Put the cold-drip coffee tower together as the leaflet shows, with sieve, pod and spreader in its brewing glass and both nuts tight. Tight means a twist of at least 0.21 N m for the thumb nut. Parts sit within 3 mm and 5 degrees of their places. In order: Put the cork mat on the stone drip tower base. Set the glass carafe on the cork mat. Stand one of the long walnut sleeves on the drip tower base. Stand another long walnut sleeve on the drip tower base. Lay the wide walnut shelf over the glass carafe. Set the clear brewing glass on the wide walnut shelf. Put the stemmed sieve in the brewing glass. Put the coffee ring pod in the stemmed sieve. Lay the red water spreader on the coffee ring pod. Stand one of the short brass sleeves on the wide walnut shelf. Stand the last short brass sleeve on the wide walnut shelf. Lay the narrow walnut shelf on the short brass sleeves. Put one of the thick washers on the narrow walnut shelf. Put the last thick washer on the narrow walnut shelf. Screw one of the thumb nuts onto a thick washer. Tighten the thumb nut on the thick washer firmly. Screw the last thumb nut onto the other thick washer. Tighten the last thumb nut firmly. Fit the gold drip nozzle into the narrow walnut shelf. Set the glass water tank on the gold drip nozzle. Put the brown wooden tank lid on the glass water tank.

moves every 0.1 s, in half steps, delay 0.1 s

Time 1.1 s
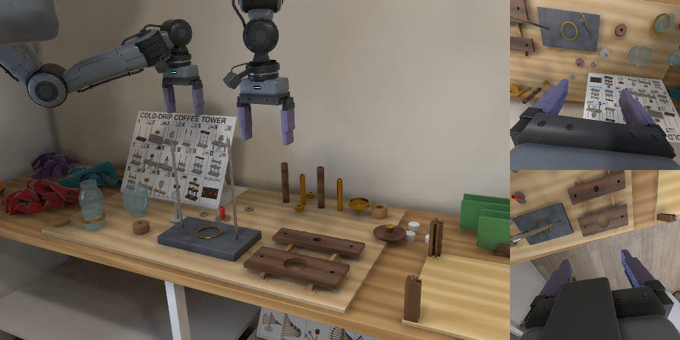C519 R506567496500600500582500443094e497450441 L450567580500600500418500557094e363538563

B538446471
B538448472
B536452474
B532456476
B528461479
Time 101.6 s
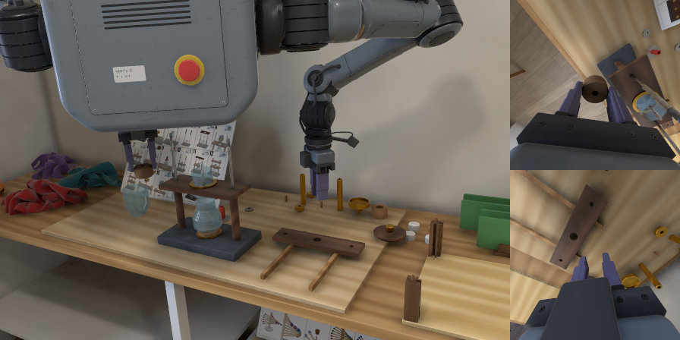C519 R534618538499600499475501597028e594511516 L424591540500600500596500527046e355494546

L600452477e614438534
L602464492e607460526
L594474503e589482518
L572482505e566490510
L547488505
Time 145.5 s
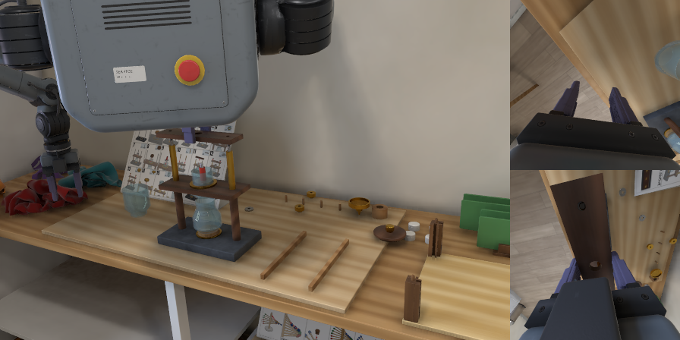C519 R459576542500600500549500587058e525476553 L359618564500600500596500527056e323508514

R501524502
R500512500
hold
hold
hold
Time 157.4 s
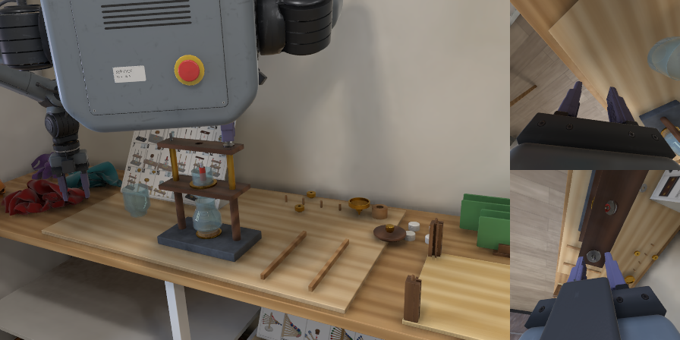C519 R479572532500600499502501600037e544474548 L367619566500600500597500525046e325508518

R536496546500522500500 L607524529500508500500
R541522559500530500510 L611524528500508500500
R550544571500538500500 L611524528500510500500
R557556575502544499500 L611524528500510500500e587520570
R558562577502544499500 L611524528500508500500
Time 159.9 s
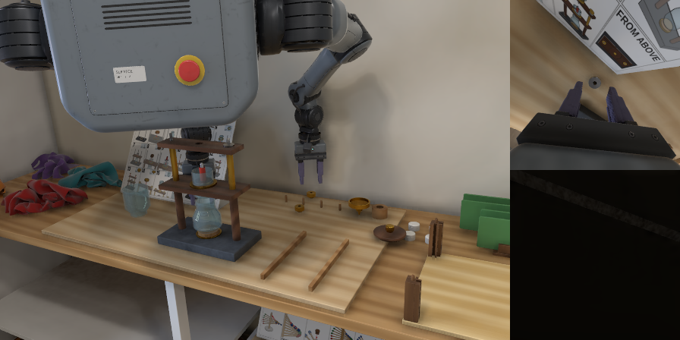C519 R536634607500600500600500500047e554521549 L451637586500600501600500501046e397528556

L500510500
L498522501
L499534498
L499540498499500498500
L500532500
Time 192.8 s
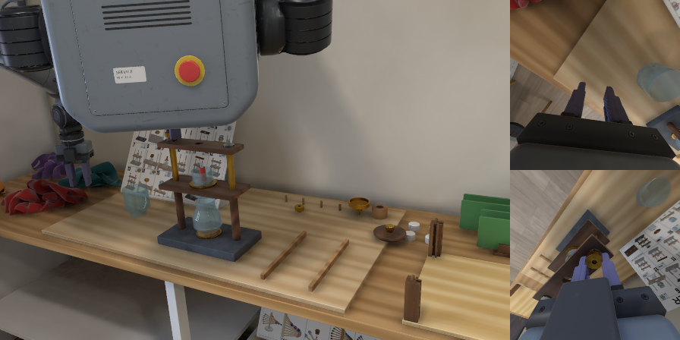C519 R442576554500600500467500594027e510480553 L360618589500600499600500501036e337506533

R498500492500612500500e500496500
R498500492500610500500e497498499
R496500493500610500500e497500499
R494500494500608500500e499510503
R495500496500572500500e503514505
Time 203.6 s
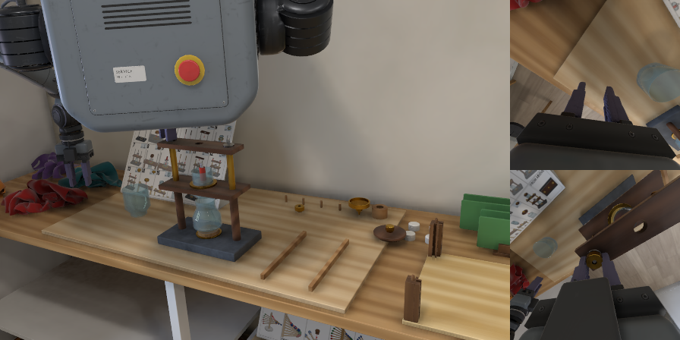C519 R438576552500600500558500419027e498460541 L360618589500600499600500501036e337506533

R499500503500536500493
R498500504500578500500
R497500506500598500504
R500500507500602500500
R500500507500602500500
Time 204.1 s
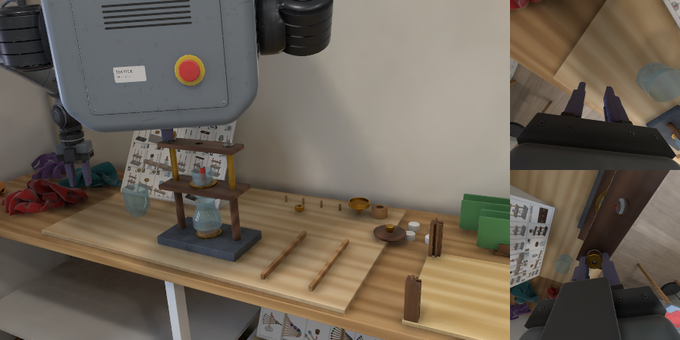C519 R438576553500600500504500400027e500464545 L360618589500600499600500501036e337506533

R501500506500602500500
R503500505500602500500e515524514
R503500505500602500500
R505500504500604500500
R506500503500604500500
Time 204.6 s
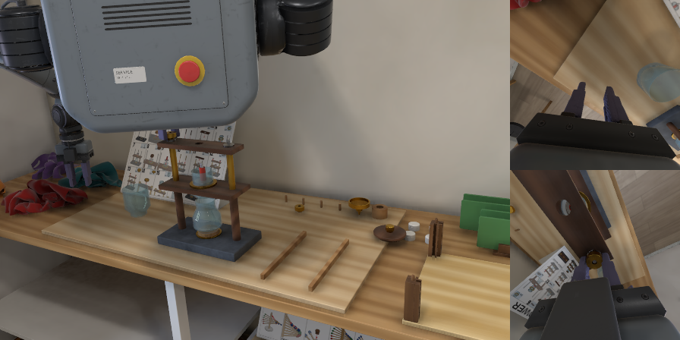C519 R439576555500600500419500441027e504472549 L360618589500600499600500501036e337506533

R506500503500602500500e517524513
R507500500500602500500
R506500499500604500500
R506500499500604500500e515524510
R505500497500602500500e508504502
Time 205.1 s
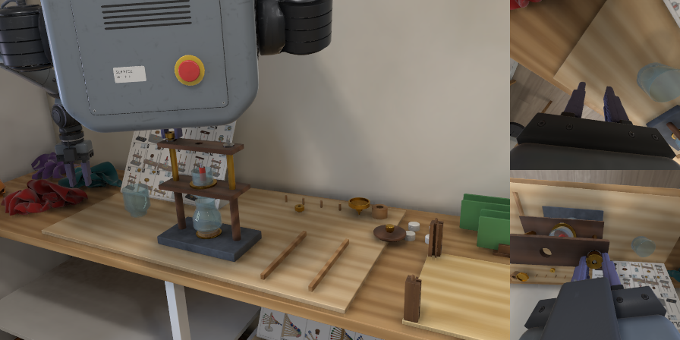C519 R440576555500600500406500535027e509480553 L360618589500600499600500501036e337506533

R505500497500600500500e507498500
R504500495500588500500
R502500496500572500500e502494499
R502500496500562500500e500484496
R502500496500560500500
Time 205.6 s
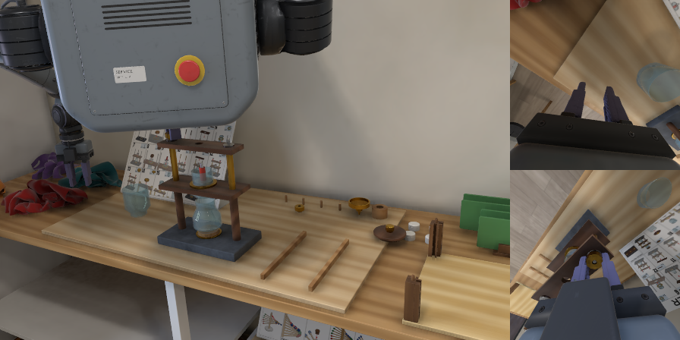C519 R441576554500600500462500592027e510481554 L360618589500600500600500501036e337506533

R500500496500558500500
R500500496500560500500e502494499
R500500496500562500500e498488497
R500500496500560500500
R501500497500542500500
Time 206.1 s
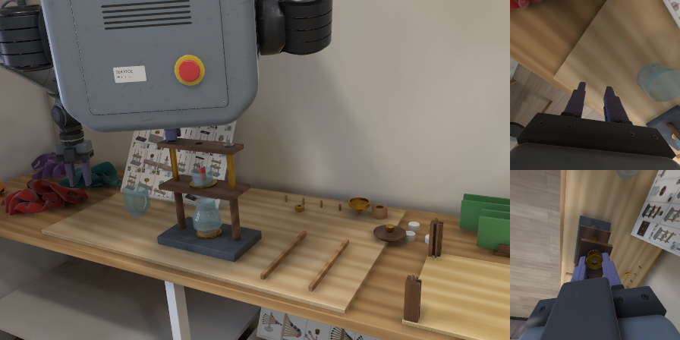C519 R441576553500600500515500599029e510480553 L360618589500600499600500501036e337506533

R501500497498518501490
R499500498498506501490
R500500500500502500490
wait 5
R500500500500502500512
hold
hold
hold
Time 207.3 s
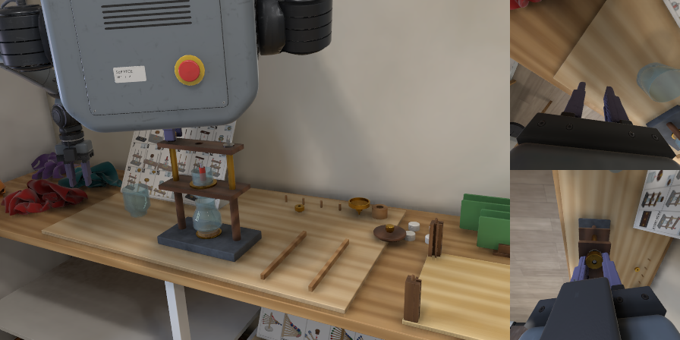C519 R442576553500600500528500596029e511481554 L360618589500600499600500501036e337506533

hold
hold
R500494500
R500478500
R503462501500498500500e505462488
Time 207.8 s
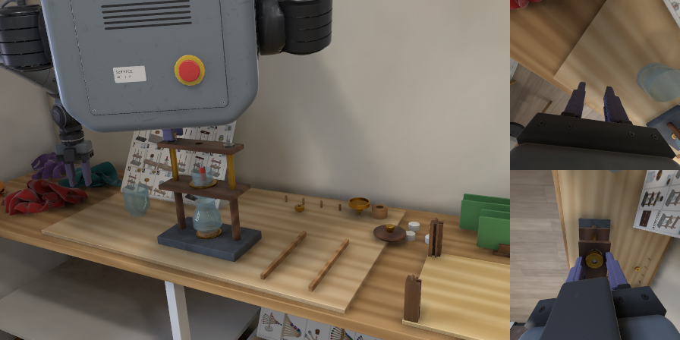C519 R441575553500600500528500596041e511481554 L360618589500600499600500501036e337506533

R508450502500494500500e511440480
R520456507500486500500e521446481
R538480515500474500500
R557506523500462500506
R577526530500450500500
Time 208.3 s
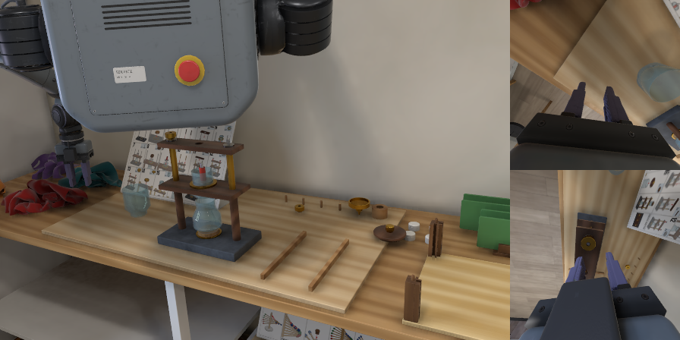C519 R448566555499600500513500599041e516470550 L360618589500600499600500501036e337506533

R589538534500438500500
R594548536500432500500
R593558534500430500500e563510496
R591568533500428500500
R586572533502428499500
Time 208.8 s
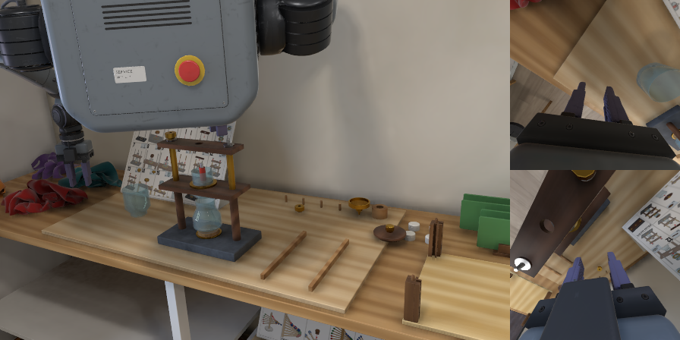C519 R473579564499600500454500589047e534472550 L360618589500600500600500501036e337506533

R582578531502430499500
R580580530500430500500e556560505
R580580530500430500500e568580502
R580580530503430501500e569586495
R580582530503428501500e563582489
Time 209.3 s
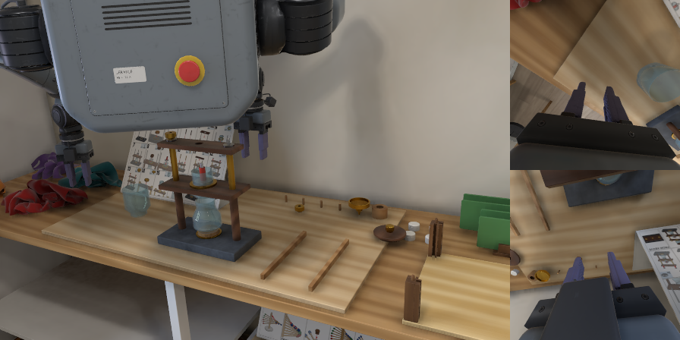C519 R495601572500600500409500540047e549486551 L360618589500600500600500501036e337506533

R577582530502428499500e554586485
R575584531502430499500e549588481 Le500502500
R573584527500432500500e539576480 Le501500502
R568580526500434500500e523564484
R554570522503444501500e514546488
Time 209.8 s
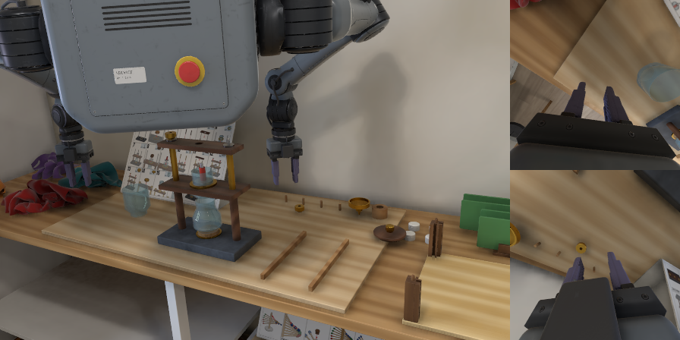C519 R514622579500600499402500482047e564509546 L360618589500600499600500501036e337506533

R537552516503460501500e507532492
R524530509502474499500e507524492
R510512506
hold
R498500501501500502500
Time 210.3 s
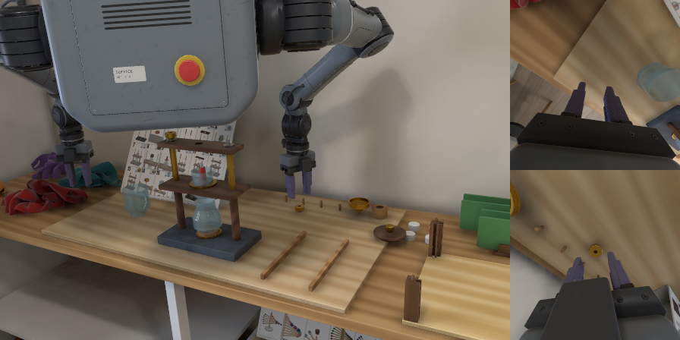C519 R524635583500600500413500450047e566518544 L360618589500600499600500501036e337506533

hold
hold
R499512498
R500524496499500498500
R500538496
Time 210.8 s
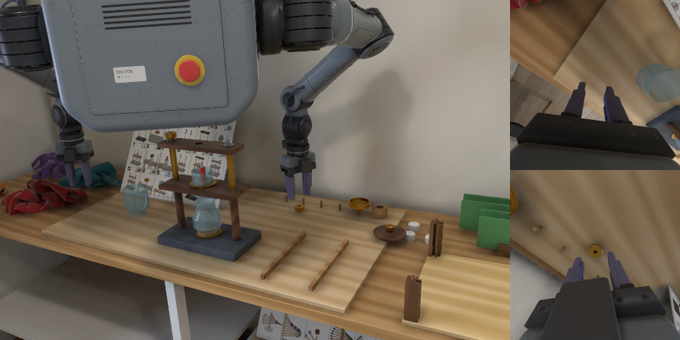C519 R524636583500600500413500450047e566518544 L360618589500600500600500501036e337506533

R499546498
R499542498
R499530498
R500514500
hold
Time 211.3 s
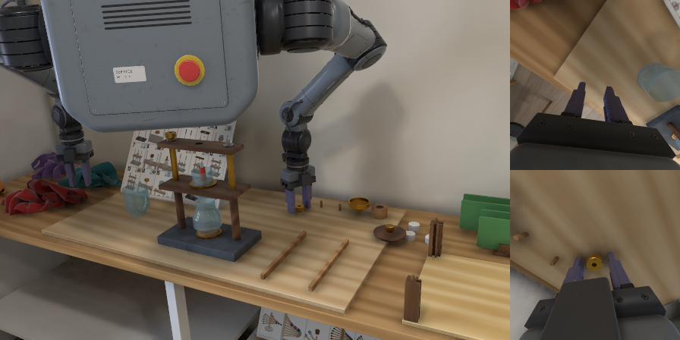C519 R524646582500600500413500450047e562525545 L360618589499600499600501501036e337506533

hold
R500500500500500500460
R500502500500500500460
R500502500500500500460
hold
R500500500500500500460
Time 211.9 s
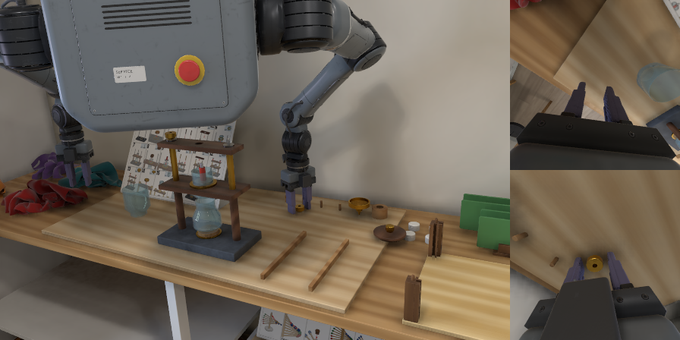C519 R524647582500600500413500450038e562525545 L360618589500600499600500501036e337506533

R500500500500500500469
hold
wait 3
R500482500
R499460498500496500500
R493434492500482500500
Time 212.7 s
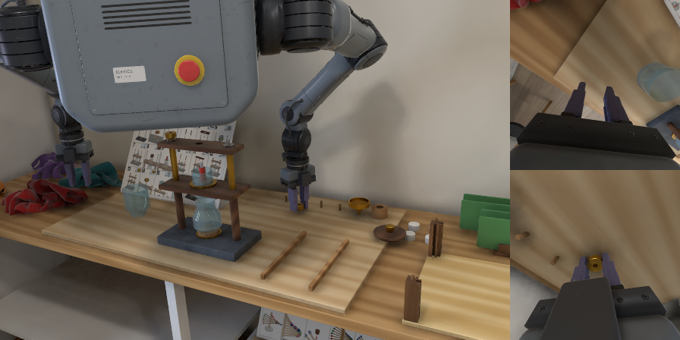C519 R524644582500600500414500450028e562524545 L360618589500600499600500501036e337506533

R482418480500466500500
R472416468500446500500
R466420457499430498500e516450495
R462420455497424499500e513454495
R460420454498422501500e506448499
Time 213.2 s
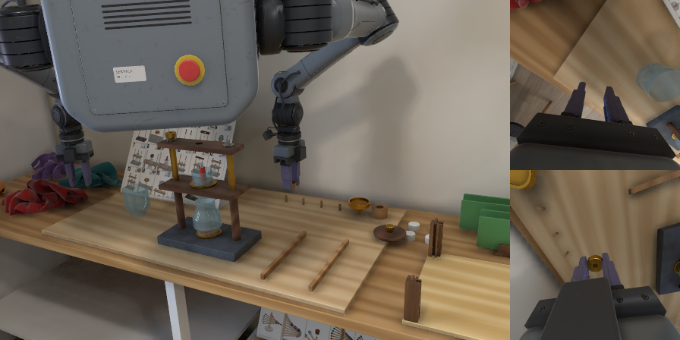C519 R517622574500600501446501416028e568511543 L360618589500600499600500501036e337506533

R460420454500422500500
R459420452499422498500
R457424449499422498500
R457424449498422501500
R457424449498422501500
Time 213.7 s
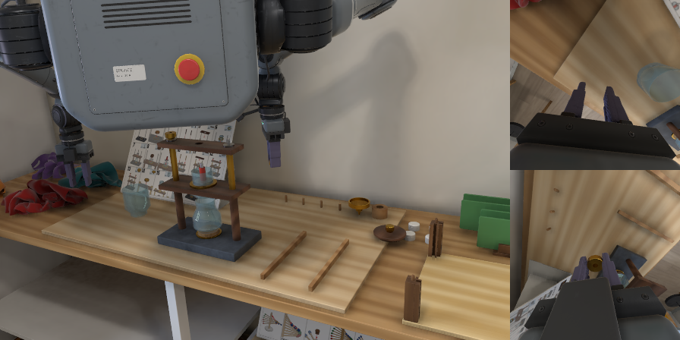C519 R505600561500600501518501402028e567496543 L360618589500600499600500501036e337505533

R456424447499422498500
R454426448499422498500e464440505
R454426448500422500500e460426498
R453426446498422501500e460428495
R452430445497424499500e460438495
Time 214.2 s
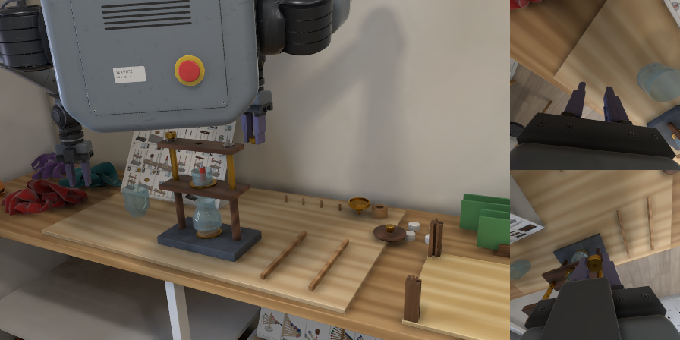C519 R493579547500600502581501441028e560479544 L360618589500600499600500501036e337506533

R452440445500428500500e457450497
R453450446500432500500e458458499
R463466459498450501500e464468498
R475480473497468499500e474480499
R488490486498484501500
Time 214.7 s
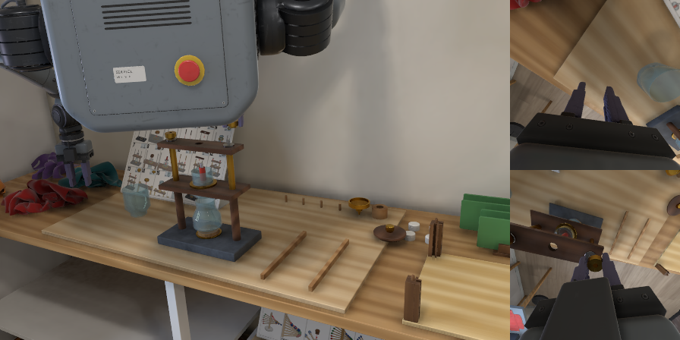C519 R482566533500600501600500497028e549466543 L360618589500600499600501501036e337506533

R495498496
R500500500500500500500
hold
R497502499
R494512497
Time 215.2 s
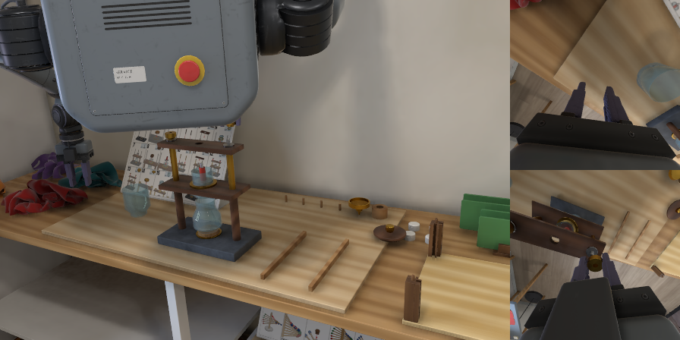C519 R481565532500600501600500501028e548465543 L360618589500600499600500501036e337506533

R489524493
R492530493
R495530496
R499522498
R500514500
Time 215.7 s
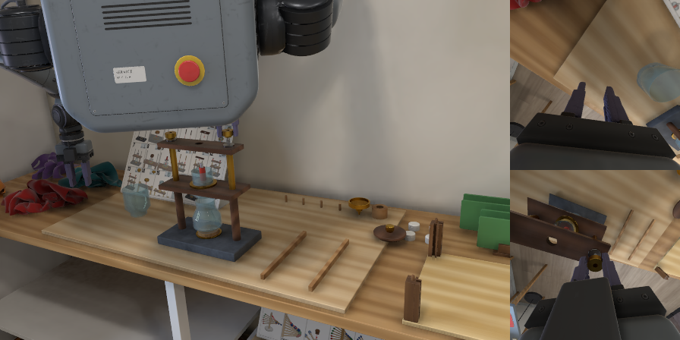C519 R479572531500600500600500501028e543469546 L360618589500600499600501501036e337506533

R500508500
hold
hold
R500498500
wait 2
R500504500
R500506500
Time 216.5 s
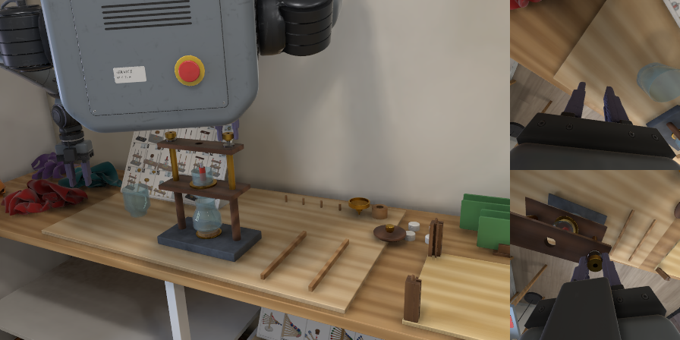C519 R479573531500600501600500501028e543470547 L360618589500600499600500501036e337506533

R500508500
R500506500
R500504500
hold
hold
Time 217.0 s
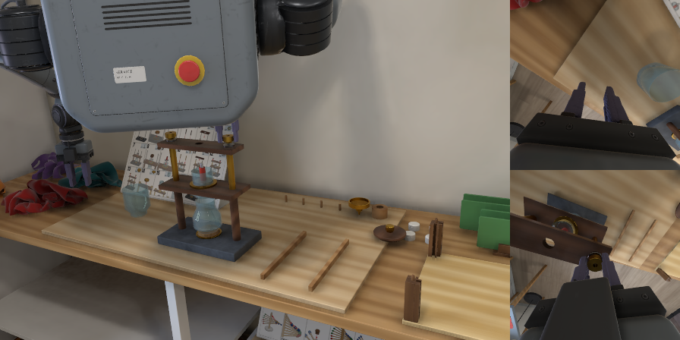C519 R479575531500600501600500501027e542471548 L360618589500600500600500501036e337506533

R500502500500546500500
R500502500500594500500e499504503
R500502500500610500500
R500502500500612500500
R500502500500610500500
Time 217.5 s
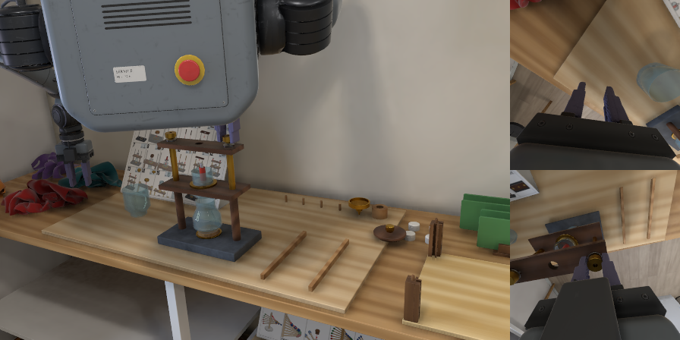C519 R479575531500600501585500448027e542472548 L360618589500600500600500501036e337505533

R500502500500610500500e498504501
R500502500500612500500
R500502500500612500500
R500502500500612500500
R500502500500610500500
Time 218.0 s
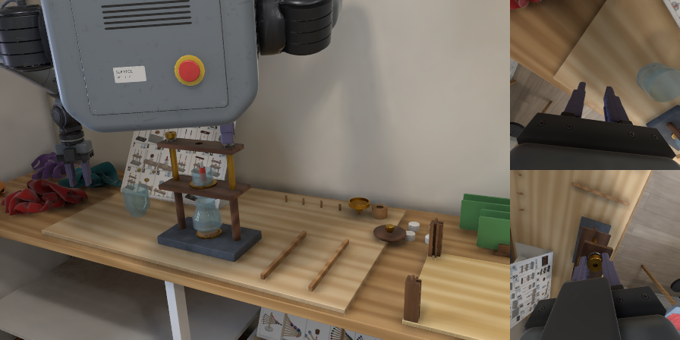C519 R479575531500600500486500401027e543475549 L360618589500600499600500501036e337506533

R500502500500610500500e501506502
R500502500500610500500
R500502500500612500500
R500502500500612500500e502510503
R500502500500610500500
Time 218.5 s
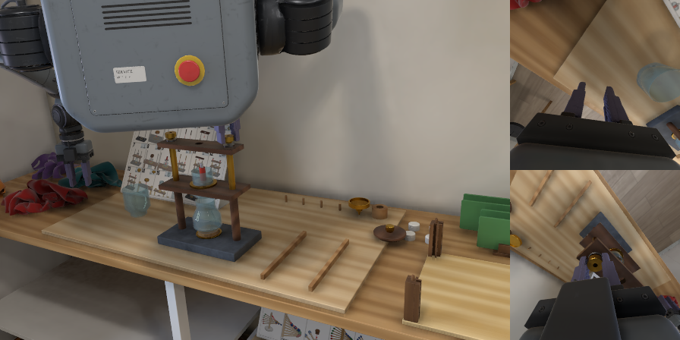C519 R479575531500600500407500464027e544477550 L360618589500600499600500501036e337506533

R500502500500610500500
R500502500500612500500e501510502
R500502500500612500500e497482495
R500502500500610500500e496476493
R500502500500610500500
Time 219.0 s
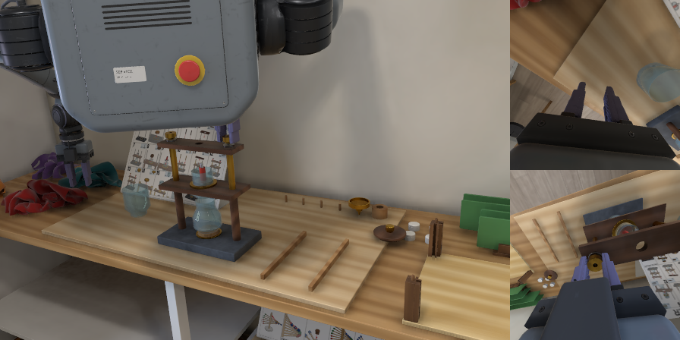C519 R479575531500600500423500564027e544477550 L360618589500600499600500501036e337506533

R500502500500610500500e504506502
R500502500500612500500
R500502500500612500500
R500502500500610500500e504508502
R500502500500610500500
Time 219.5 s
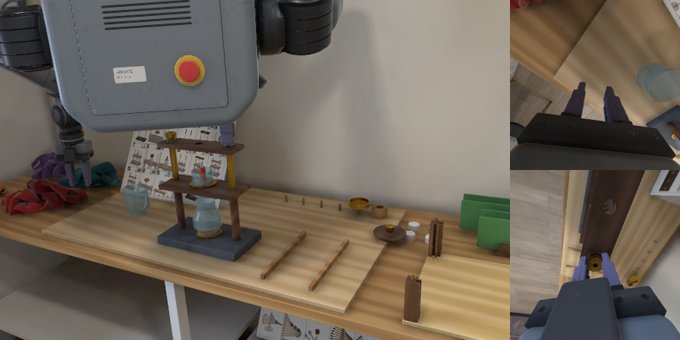C519 R479575531500600500517500598027e544478550 L360618589500600500600500501036e337506533

R500502500500604500500
R500502500500564500500
hold
hold
R500502500500500500500
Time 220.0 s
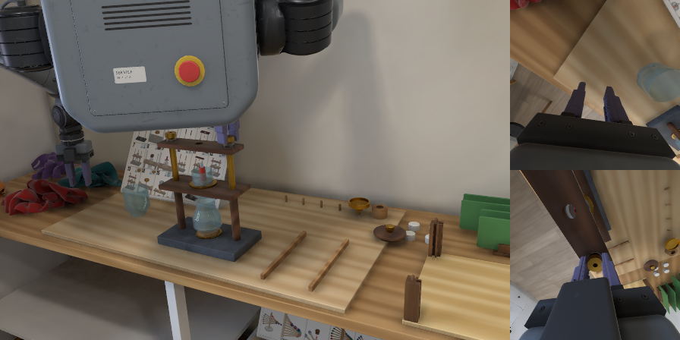C519 R479575531500600500570500571027e544480551 L360618589500600500600500501036e337506533

hold
R500500500
hold
hold
hold
R500500500500500500510
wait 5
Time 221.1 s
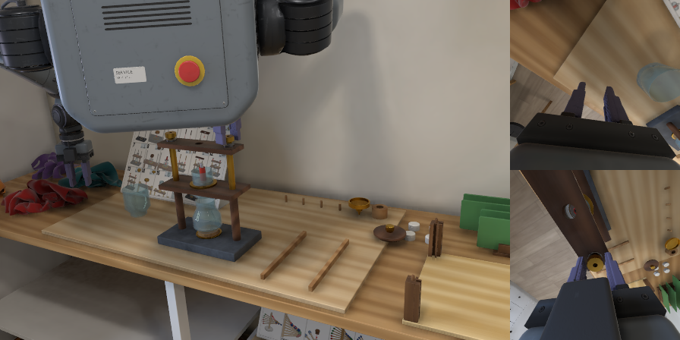C519 R479575531500600500570500571037e545480551 L360618589500600499600500501036e337506533

R500500500500496500500
R500500500500462500500
R500502500500418500500
R500502500500396500500e499492498
R500500500500390500500
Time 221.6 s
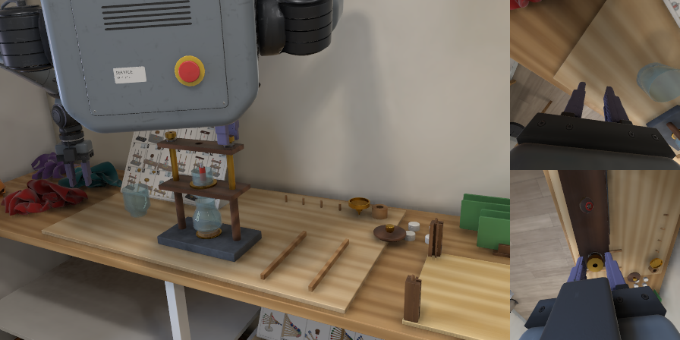C519 R479575531500600500536500593037e545480551 L360618589500600499600500501036e337506533

R500500500500388500500
R500500500500390500500e496490498
R500500500500390500500
R500500500500390500500
R500500500500390500500e496490498
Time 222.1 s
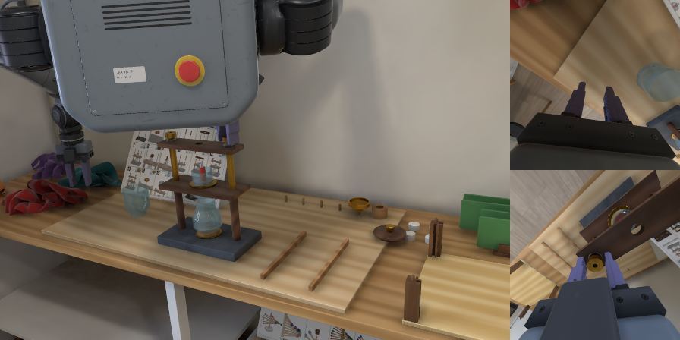C519 R479575531500600500436500577037e544478550 L360618589500600500600500501036e337506533

R500500500500390500500
R502500499500390500500
R500500500500390500500e498488497
R500500500500390500500
R500500500500388500500
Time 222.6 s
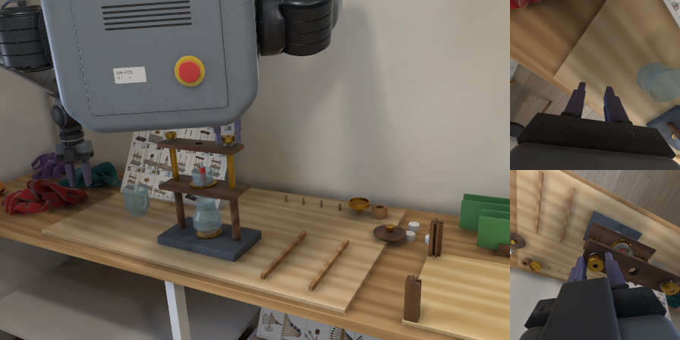C519 R479575531500600500402500482037e543475549 L360618589500600499600500501036e337506533

R500500500500388500500e496488498
R500500500500390500500
R500500500500390500500
R500500500500390500500e501490497
R500500500500390500500
